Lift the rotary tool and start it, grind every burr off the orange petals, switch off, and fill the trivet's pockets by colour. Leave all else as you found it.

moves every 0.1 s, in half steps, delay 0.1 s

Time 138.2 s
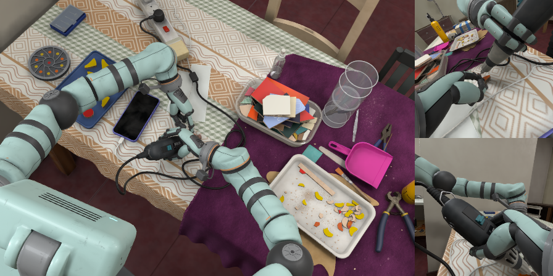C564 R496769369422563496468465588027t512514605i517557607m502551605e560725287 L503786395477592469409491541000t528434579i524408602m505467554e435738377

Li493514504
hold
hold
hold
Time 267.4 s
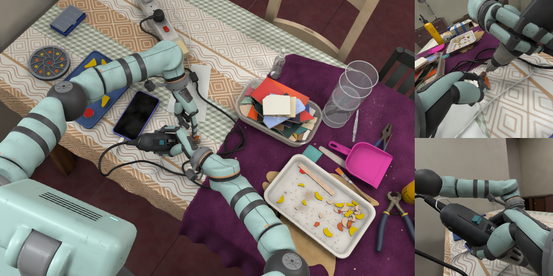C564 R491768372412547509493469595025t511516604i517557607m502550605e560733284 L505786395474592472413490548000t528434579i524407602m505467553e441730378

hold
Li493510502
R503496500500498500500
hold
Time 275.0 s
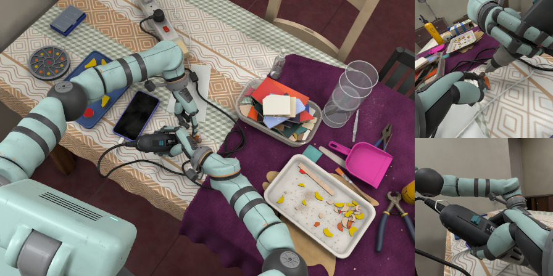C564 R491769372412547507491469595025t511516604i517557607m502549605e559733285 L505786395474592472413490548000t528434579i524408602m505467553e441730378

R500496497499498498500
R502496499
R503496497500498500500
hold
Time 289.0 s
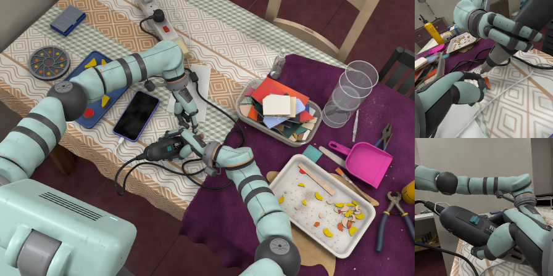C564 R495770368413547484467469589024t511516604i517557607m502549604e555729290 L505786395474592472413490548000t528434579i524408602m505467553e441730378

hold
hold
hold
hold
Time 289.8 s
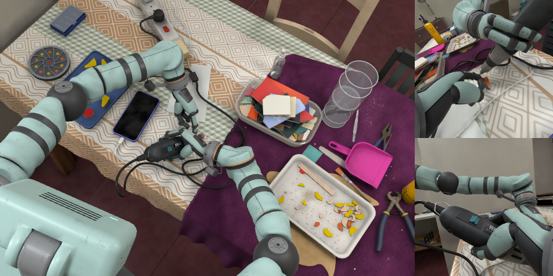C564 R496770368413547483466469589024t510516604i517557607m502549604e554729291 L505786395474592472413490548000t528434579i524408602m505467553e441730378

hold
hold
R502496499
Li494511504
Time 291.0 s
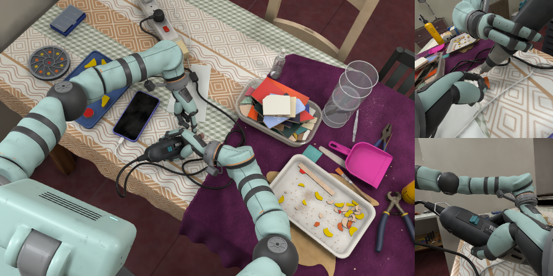C564 R496770368413546482465469588024t510516604i517557607m502549604e554729291 L505786396474592472413490548000t528434579i524407602m505467553e441730378

hold
hold
Li494510502
hold
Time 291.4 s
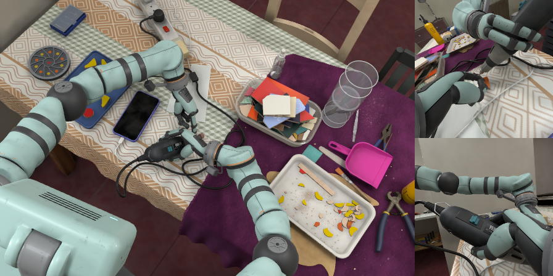C564 R496770368413546482465469589024t510516604i517557607m502549604e554729291 L505786396474592472413490548000t528434579i524408602m505467553e441730378

Li494509502
Li494511502
hold
hold
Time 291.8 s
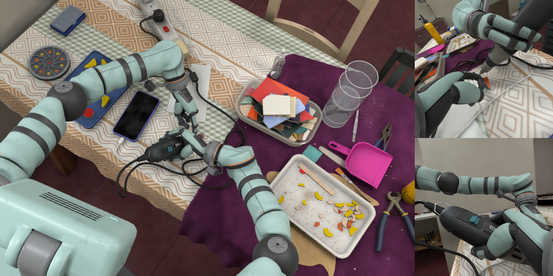C564 R496770368413546482465469589024t510516604i517557607m502549604e554729291 L505786395474592472413490548000t528434579i524408601m505467553e441730378

Li494512503
hold
R500498500
hold
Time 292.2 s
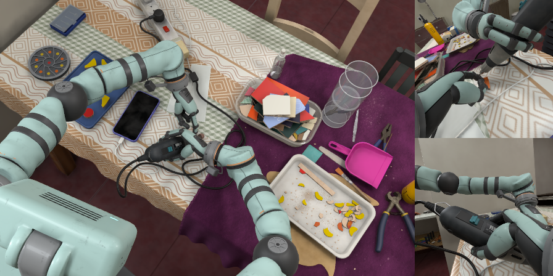C564 R496770368413546482465469589024t510516604i517557607m502549604e554729291 L505786395474592472413490548000t528434579i524408601m505467553e441730378

hold
hold
hold
Li494511504
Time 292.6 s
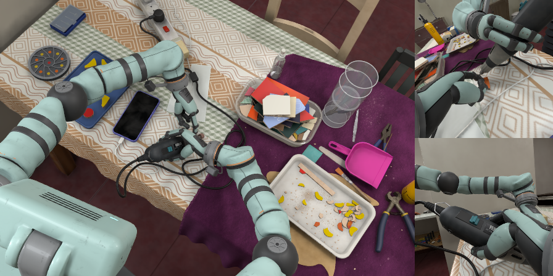C564 R496770368413546482465469589024t510516604i517557607m502549604e554730291 L505786395474592472413490548000t528434579i524408601m505467553e441730378

hold
Li494512504
Li494511504
hold
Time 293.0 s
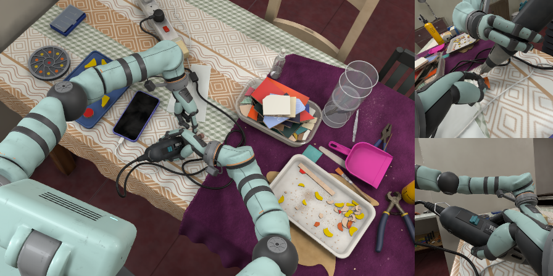C564 R496770368413546482465469589024t510516604i517557607m502549604e554730291 L505786395474592472413490548000t528434579i524408602m505467553e441730378

hold
R501496502 Li494509503
hold
hold
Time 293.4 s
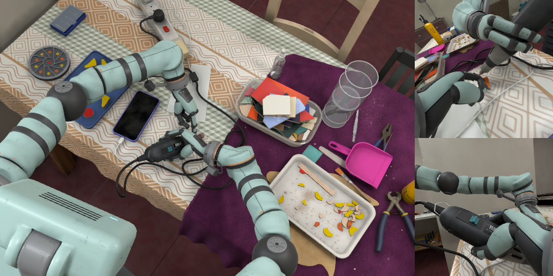C564 R496770368413546482465469589024t510516604i517557607m502549604e554730291 L505786396474592472413490548000t528434579i524408603m505467553e441730378

Li494510503
hold
hold
hold
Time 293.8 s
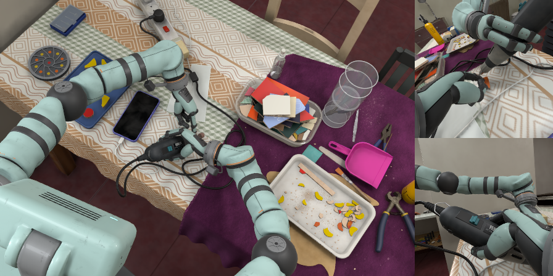C564 R496770369413546482465469589024t510516604i517557607m502549604e554730291 L505786396474592472413490548000t528434579i524408603m505467553e441730378

hold
Li494511502
hold
Li494510502
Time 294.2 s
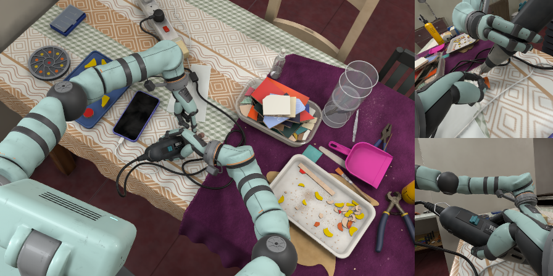C564 R496770369413546482465469589024t510516604i517557607m502549604e554730291 L505786396474592472413490548000t528434579i524408602m505467553e441730378

Li494511502
hold
hold
Li494510503
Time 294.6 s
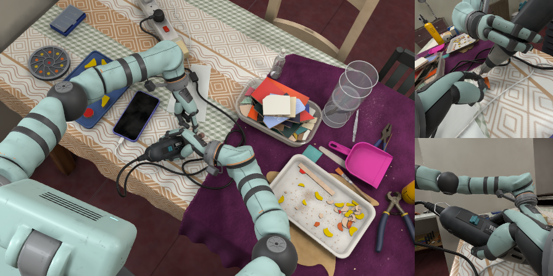C564 R496770369413546482465469589024t510516604i517557607m502549604e554730291 L505786395474592472413490548000t528434579i524408601m505467553e441730378

hold
R501498502
hold
hold
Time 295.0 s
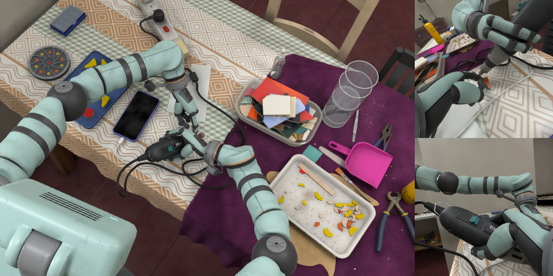C564 R496770369413546482465469588024t510516604i517557607m502549604e553730292 L505786395474592472413490548000t528434579i524408601m505467553e441730378

hold
Li494511504
hold
Li494512504
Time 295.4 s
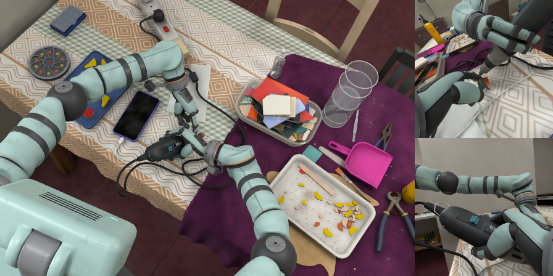C564 R496770369413546482465469588024t510516604i517557607m502549604e553730292 L505786395474592472413490548000t528434579i524408601m505467553e441730378

R503494497
R506490495500498497500
R518482484
R528474471497500497500 Li494511503
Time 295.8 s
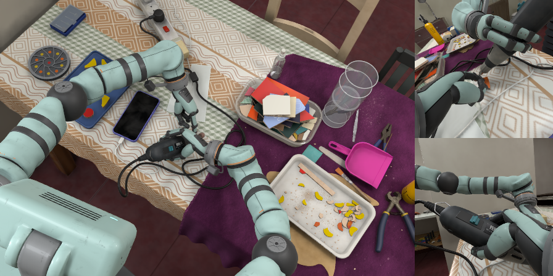C564 R496770368414547482464469588024t510516604i517557607m502549604e554729291 L505786395474592472413490548000t528434579i524408602m505467553e441730378

R541466455496500498500
R549460443495500497500 L495514497
R553458439495500494500 L495504497
R555458438495498494500 L495492497506498508500
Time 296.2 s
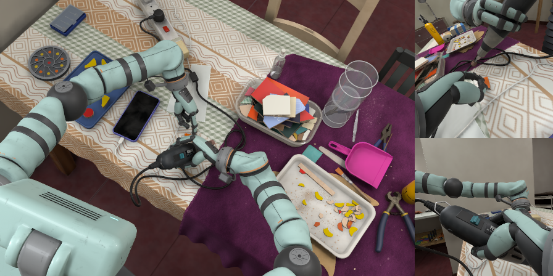C564 R506762358415549481464473589024t510516604i517557607m502549604e568719280 L505786395474592472413490548000t528434579i524408602m505467553e441730378

R553458436493498495500 L496480495508490506500
R552458435493500495500 L498472494510480505500i496508502
R548458436496498495500 L501476489513464502500i502497499
R543462440496498495500 L504486483516452500500i505491497e442482515
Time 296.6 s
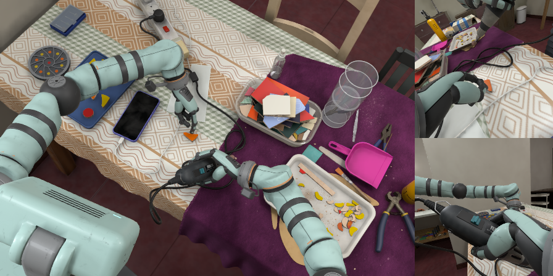C564 R518755344417551479464478591024t510516604i517557607m502549604e577709266 L506782395474593474408485537000t528434579i518419605m505467553e431727382

R533470456e515482461 L507492484517446499500i506490497
R522480473497498497500 L511492485517444499500
R511490488 L511494485517442499500
L510494487516442497500
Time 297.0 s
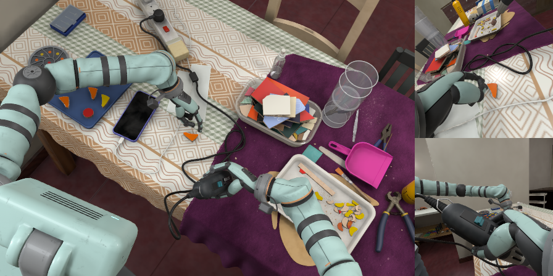C564 R524750336418552478463480591023t510517604i517556606m502549604e579705259 L508781392483596477401483501000t528434579i524409602m505467553e423723384

L508494485516444497500
R500496497 L510492484517444499500
L509492482517444499500
L510494484517442499500
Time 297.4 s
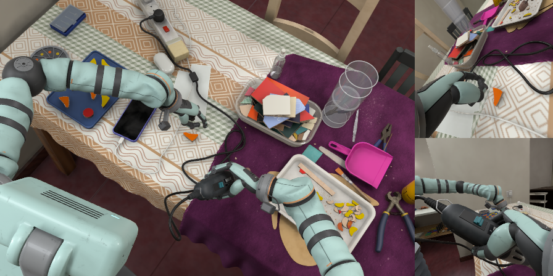C564 R524750336418552477462481591023t510517604i517556606m502549604e579705259 L510780390493598484410487458000t528434579i524408602m505467553e420717385

L511494485517442499500
L511492485516444497500
L510492487514454498500
L507494489512466498500
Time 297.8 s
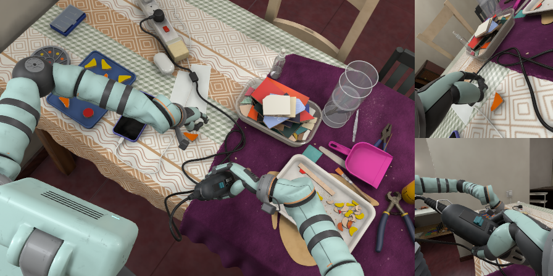C564 R524750336418552477462481591023t510517604i517556606m502549604e579705259 L513779387499600496439497420000t528434579i524408602m505467553e428717384

L502498493507482499500
L500498497
hold
hold
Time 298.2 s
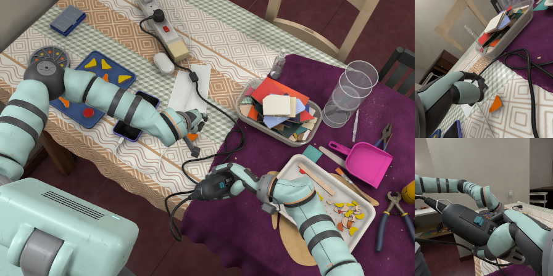C564 R524750336418552477462481591023t510517604i517556606m502549604e579705259 L514779386500600501449500414000t528434579i524408602m505467553e431718384

hold
hold
R497496497
L499498498
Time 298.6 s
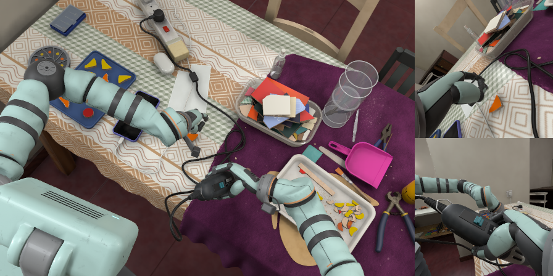C564 R524750336418552477462481591023t510517604i517556606m502549604e579705259 L514779386500600500449500414000t528434579i524408602m505467553e431718384

R497494497
hold
hold
hold
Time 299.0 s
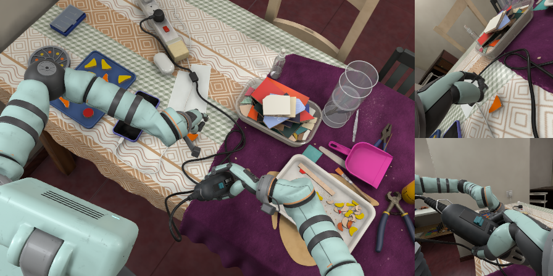C564 R524750336418552477462481591023t510517604i517556606m502549604e579705259 L514779386500600500449500414000t528434579i524408602m505467553e431718384

hold
L504498502500488500500
L511498509500474500500
L517496517500460500500
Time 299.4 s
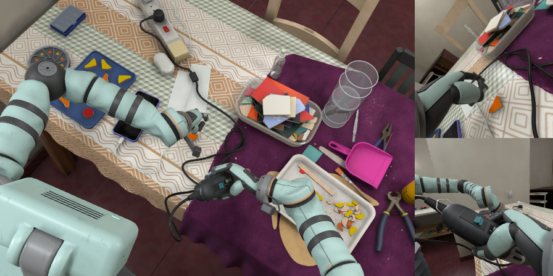C564 R524750336418552477462481591023t510517604i517556606m502549604e579705259 L515779386500600500452500412000t528434579i524408602m505467553e432718383

L521496522500452500500
L518496519500458500500
L513496512502468499500
L505496506502482499500
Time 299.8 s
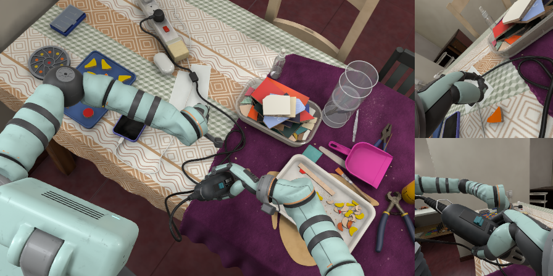C564 R524750336418552477462481591023t510517604i517556606m502549604e579705259 L519779391500600499481499402000t528434579i524408602m505467553e442719381

hold
hold
hold
L494498500499508498500
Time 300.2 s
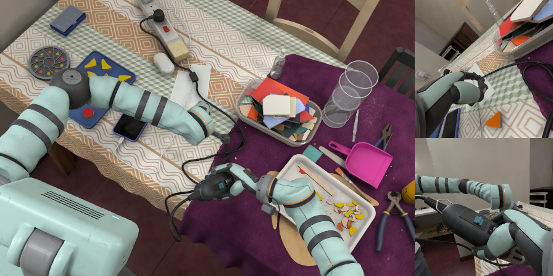C564 R524750336418552477462481591023t510517604i517556606m502549604e579705259 L520779392500600500489500401000t528434579i524408602m505467553e445719380

L493498501497518500500
L488498502493530501500
L484498503489542499500
L483498504487548498500
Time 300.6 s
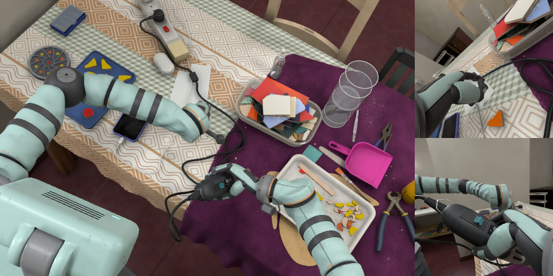C564 R524750336418552477462481591023t510517604i517556606m502549604e579705259 L519780392500600497476497403000t528434579i524408602m505467553e440719381

L481498506486552496500
L483498504486552496500
L483500504486552499500
L483500504486554499500
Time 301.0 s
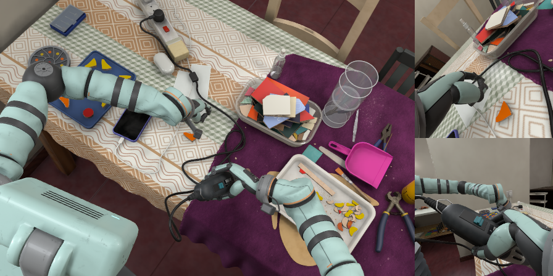C564 R524750336418552477462481591023t510517604i517556606m502549604e579705259 L515780393498599486438488423000t528434579i524408602m505467553e426720384

L484498506487554498500
L483500504487552498500
L483500504487552498500
L483500504487552498500
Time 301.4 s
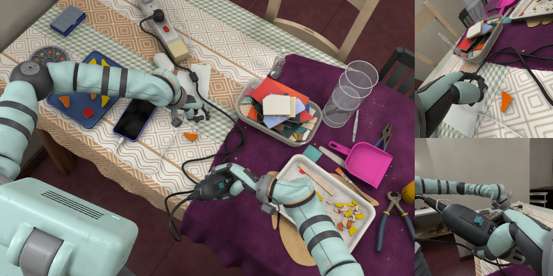C564 R524750336418552477462481591023t510517604i517556606m502549604e579705259 L512781394492597478413483454000t528434579i524408602m505467553e421722384

L484500503486554499500
L484500503486554499500
L486498502487554498500
L484498503487554498500
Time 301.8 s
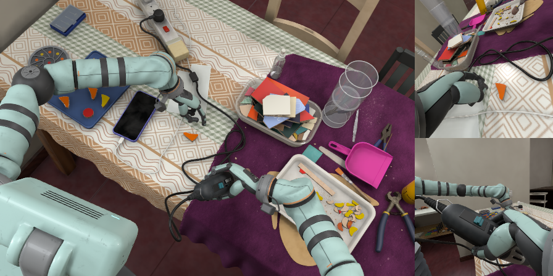C564 R524750336418552477462481591023t510517604i517556606m502549604e579705259 L508781395483595473402481494000t528434579i524408602m505467553e424726383

L484498500487552498500
L486498499487550498500
L487500500489546499500
L490498501493534498500
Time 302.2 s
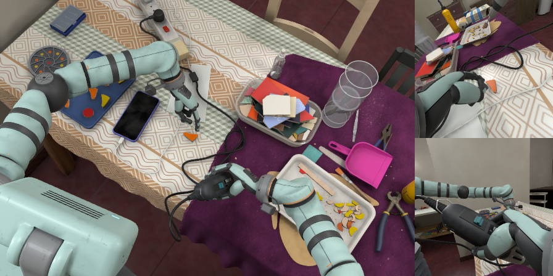C564 R524750336418552477462481591023t510517604i517556606m502549604e579705259 L505782396475593472407485534000t528434579i524408602m505467553e435728381

L492496499497522500500
L493496498498512501500
hold
hold
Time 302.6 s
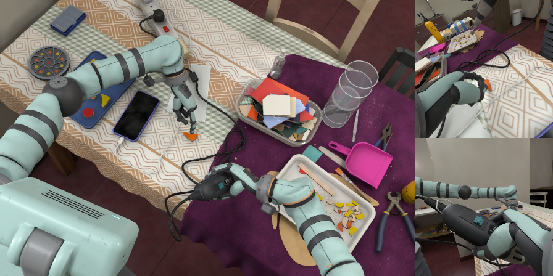C564 R524750336418552477462481591023t510517604i517556606m502549604e579705259 L504782397471592473413487548000t528434579i524408602m505467553e439728380

hold
hold
hold
hold
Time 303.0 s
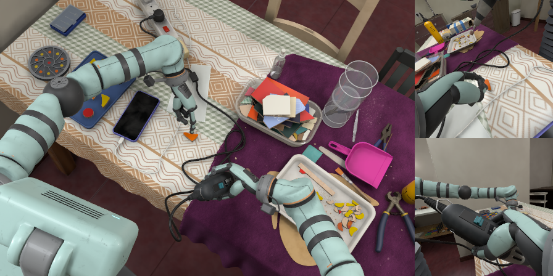C564 R524750336418552477462481591023t510517604i517556606m502549604e579705259 L504782397471592473413486547000t528434579i524408602m505467553e439728380

hold
hold
hold
hold
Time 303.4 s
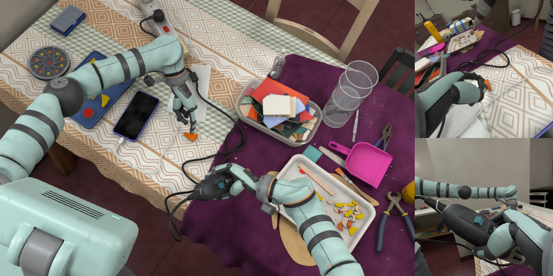C564 R524750336418552477462481591023t510517604i517556606m502549604e579705259 L504782397471592473413486547000t528434579i524408602m505467553e439728380

hold
hold
hold
R490498506501504502500 L499504496
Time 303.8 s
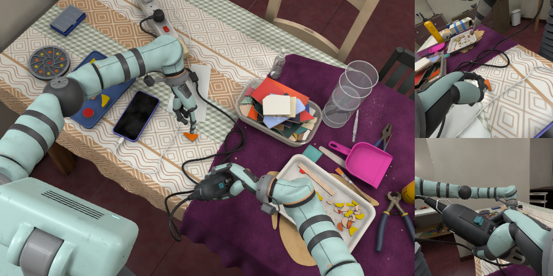C564 R524750336418552477462481591023t510517604i517556606m502549604e579705259 L504782397471592473413486547000t528434579i524408602m505467553e439728380

R479500518503508503500 L502514496500498500500
R463504531502514506500 L502516496
R449508546505520509500 L499516496
R440510553508524512500 L497514497
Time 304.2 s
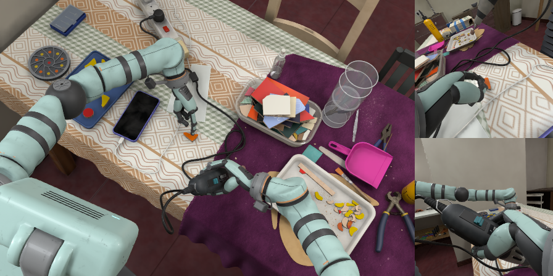C564 R520751340415550482468479592023t510517604i517556606m502549604e579708261 L504785396471592473413486547000t528434579i524408602m505467553e440730379

R437510556508526512500 L497512497
R437512559506526513500 L496514495i497502501
R438514560506526513500 L497514497503500503500i497503502
R441514558506524510500 L497514497i496504502
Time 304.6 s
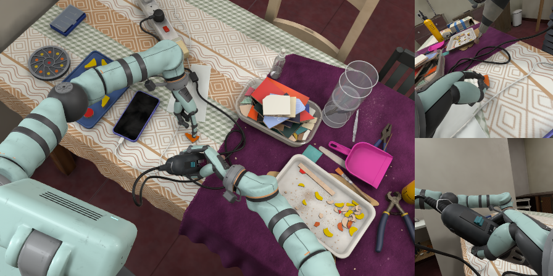C564 R506754353409542500487472595023t510517604i517556606m502549604e575720268 L505787396472592472412488547000t528434579i528404600m505467553e441731378

R447516552505522509500 Li495505502
R458518543505516506500 Li494506503
R469520534503508503500 Li493506503
R476522528501504502500 Li492507503
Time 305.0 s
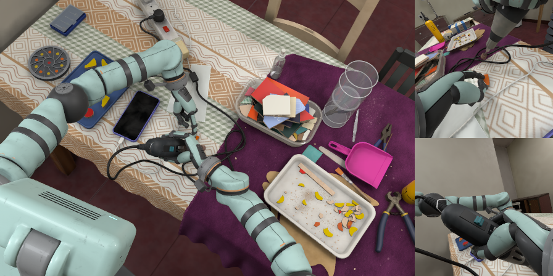C564 R495758365408535515503468595023t510517604i517556606m502549604e567734274 L505787397474592471412489547000t528434579i530403600m505467553e441731378

R481522524 Li492508503
R487514516 L496510495i491508503
R492506509 Li491509503
Li491509503
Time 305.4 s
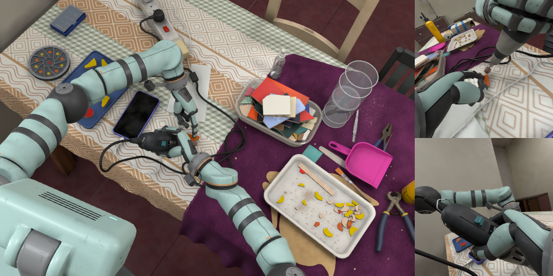C564 R491763371407534516505468595023t510517604i517556606m502549604e561739279 L505787396474592471412490547000t528434579i529404600m505467553e441731378

Li490509504
R502496499
Li490509504
Li489512504
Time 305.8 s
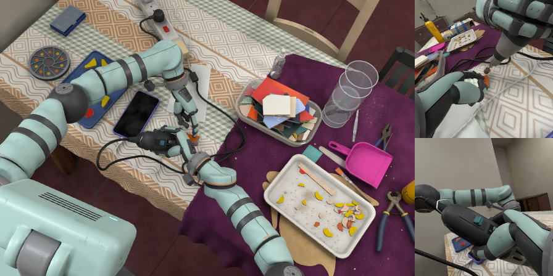C564 R490764371408535516505468595023t511517604i517556606m502549604e560740279 L505787396474592471412490547000t528434579i527404600m505467553e441731378

Li489513504
R503496500 Li489514504
R504496502
Li490514504
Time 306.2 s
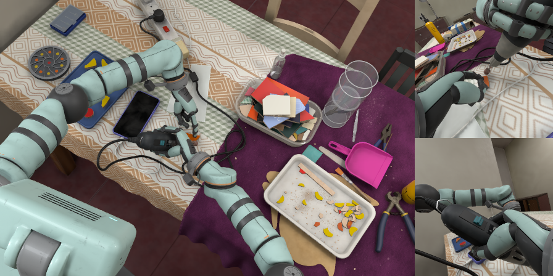C564 R490764371408535516505468595023t510517604i517556606m502549604e560740279 L505787396474592471412490547000t528434579i525404600m505467553e442731378

hold
Li491514505
Li491515505
Li491516505
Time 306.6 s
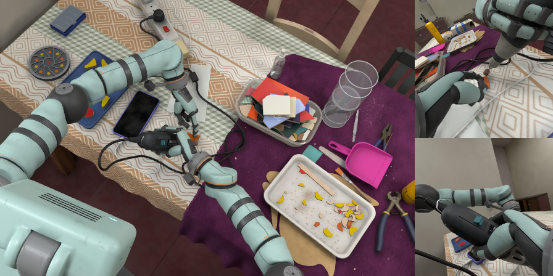C564 R491764372408535516505468595023t510517604i517556606m502549604e560740279 L505786396474592471412490547000t528434579i524405601m505467553e442731378

R498498501499502498500
R495502507498508494500
R493506514495512491500 Li492516504
R492506515494514490500 Li492516504
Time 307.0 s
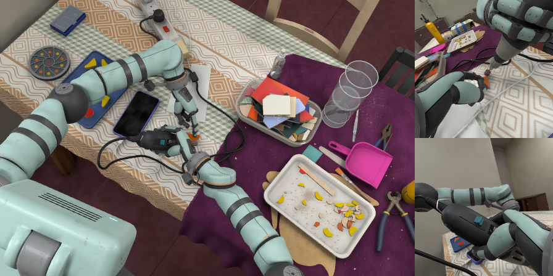C564 R490765372409536519507469595023t510517604i517556606m502549604e560740280 L505786396474592471412490547000t528434579i524405601m505467553e442731378

R490504513495510491500 Li492517504
R494502508 Li492518504
R497500505
R497500503 Li492519504
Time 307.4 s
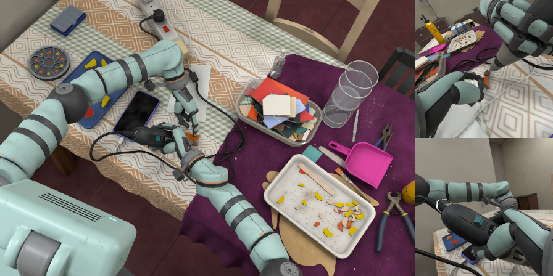C564 R488767375412542524512471595023t510517604i517556606m502549604e558740282 L505786396474592471412491547000t528434579i524406601m505467553e442731378

R497498503
Li493519504
R498498501
hold
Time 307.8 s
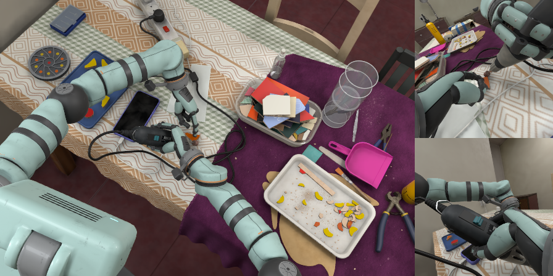C564 R488767376412542524512471595023t511517604i517556606m502549604e558740282 L506786396474592471412491547000t528434579i524407601m505467553e442731378

hold
Li493519504
hold
hold
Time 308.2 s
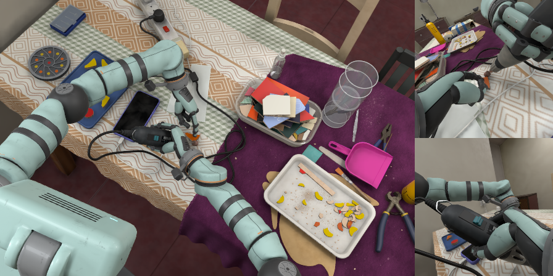C564 R488767376412542524512471595023t511517604i517556606m502549604e558740282 L506786396474592471412490547000t528434579i524407601m505467553e442731378

Li493520504
hold
hold
hold
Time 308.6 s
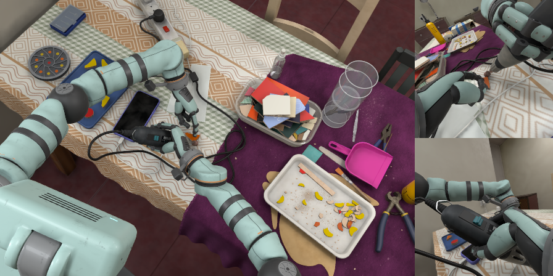C564 R488767376412542524512471595023t511517604i517556606m502549604e558740282 L506786396474592471412490547000t528434579i524407602m505467553e442731378

Li494520505
R500498500500498500500
R502498499
R502496499499496498500
